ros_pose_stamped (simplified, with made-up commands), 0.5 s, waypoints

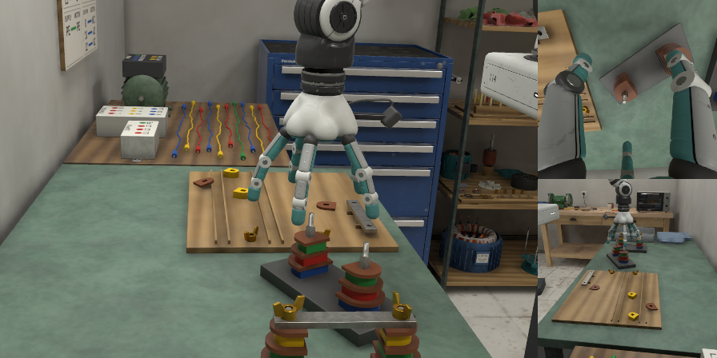R 516 197 147, 0 0 -100, 86 51 0, 158, tips 0 -88 148, 87 -28 146, 52 71 148, -52 71 147, -87 -28 146. Base. Camera 671 1071 451, -9 -95 -31, -100 9 4
pose: {position: {x: 0.5164, y: 0.1970, z: 0.1467}, orientation: {x: -0.495, y: -0.869, z: 0.001, w: 0.000}}
gripper: {position: 0.1581}
thumb: {thumb_x: 0.0000, thumb_y: -0.0876, thumb_z: 0.1476}
index: {index_x: 0.0870, index_y: -0.0281, index_z: 0.1463}
middle: {middle_x: 0.0515, middle_y: 0.0711, middle_z: 0.1475}
ring: {ring_x: -0.0518, ring_y: 0.0711, ring_z: 0.1474}
little: {little_x: -0.0868, little_y: -0.0282, little_z: 0.1460}
base: {forward: 0.0000, left: 0.0000, turn_left: 0.000}

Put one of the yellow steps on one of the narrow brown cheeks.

pose: {position: {x: 0.5178, y: 0.1927, z: 0.1541}, orientation: {x: -0.497, y: -0.868, z: 0.002, w: 0.000}}
gripper: {position: 0.1558}
thumb: {thumb_x: 0.0000, thumb_y: -0.0845, thumb_z: 0.1465}
index: {index_x: 0.0810, index_y: -0.0262, index_z: 0.1468}
middle: {middle_x: 0.0494, middle_y: 0.0689, middle_z: 0.1470}
ring: {ring_x: -0.0498, ring_y: 0.0688, ring_z: 0.1468}
little: {little_x: -0.0804, little_y: -0.0262, little_z: 0.1465}
